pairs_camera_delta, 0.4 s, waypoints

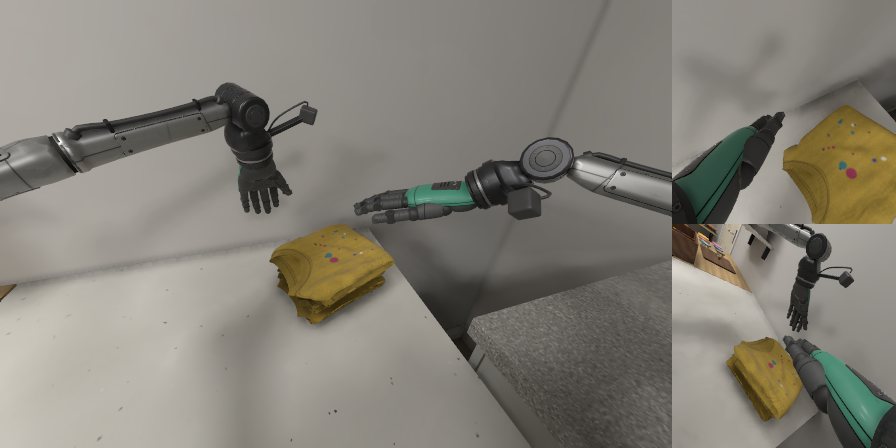R 123 33 449, -23 77 59, -86 -45 26, 29, tips 56 104 74, 26 143 97, 4 153 102, -18 144 98, -40 121 88. L -108 -7 513, 27 92 27, 39 15 -91, 28, tips 56 -104 74, 27 -144 97, 4 -151 106, -17 -145 98, -40 -123 85. Base. Head -2 22. Camera 1270, 1 -85 -53

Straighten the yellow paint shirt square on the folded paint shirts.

R: position x=-28 y=+13 z=+23 rotation rx=+2.5 ry=+2.3 rz=+4.5 grip=+1 thumb thumb_x=+0 thumb_y=+0 thumb_z=+0 index index_x=+0 index_y=+0 index_z=+0 middle middle_x=+0 middle_y=+0 middle_z=+0 ring ring_x=+0 ring_y=+0 ring_z=+0 little little_x=-1 little_y=+2 little_z=-3 | L: position x=+22 y=-4 z=+15 rotation rx=-5.2 ry=+2.4 rz=-8.8 grip=-1 thumb thumb_x=+0 thumb_y=+0 thumb_z=+0 index index_x=+0 index_y=+0 index_z=+0 middle middle_x=+0 middle_y=-3 middle_z=-4 ring ring_x=-1 ring_y=+0 ring_z=+0 little little_x=-1 little_y=+0 little_z=+0 | base forward=+0 left=+0 turn_left=+0.0
